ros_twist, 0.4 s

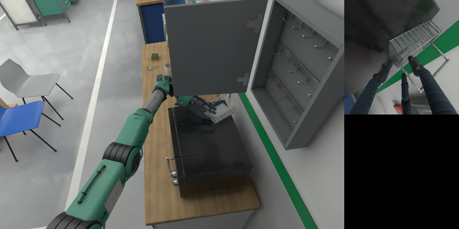R 661 816 1206, 77 -48 -42, 53 85 0, 54. Camera 437 89 2034, 1 68 -74, 99 -11 -9

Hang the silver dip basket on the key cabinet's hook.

twist: {linear: {x: -0.002, y: 0.000, z: -0.001}, angular: {x: 0.00, y: 0.00, z: 0.00}}
gripper: {position: 0.000}
